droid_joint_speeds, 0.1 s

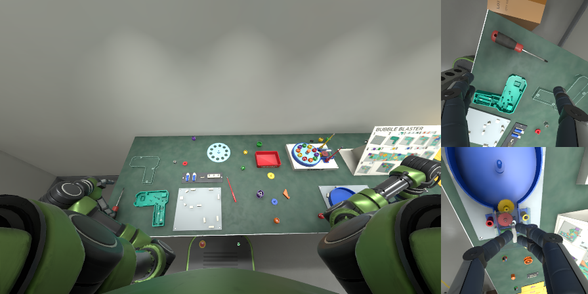R joints 62 33 76 -34 -113 -71, 317 -761 858, 15 -16 -98, 99 1 15, 3, tips 0 -11 145, 12 10 147, -12 10 147. L joints 58 -6 138 24 -98 153, 298 480 914, 1 0 -100, 94 34 1, 126, tips 0 75 145, 12 -74 147, -12 -74 147. Torso joints 569. Base. Head 0 54. Camera 105 -2 1565, 58 0 -81, 0 -100 0

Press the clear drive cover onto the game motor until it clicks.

[0.04, 0.38, -0.73, 0.01, 0.03, -0.10, 1.00, 0.000, 0.000, 0.000, 0.000, 0.000, 0.000, 0.000, 0.000, 0.000, 0.01, 0.00, 0.00, 0.00, 0.00, 0.00, 0.00, 0.000, 0.000, 0.000, 0.000, 0.000, 0.000, 0.000, 0.000, 0.000, 0.000, 0.000, 0.000, 0.00, 0.00, 0.00]
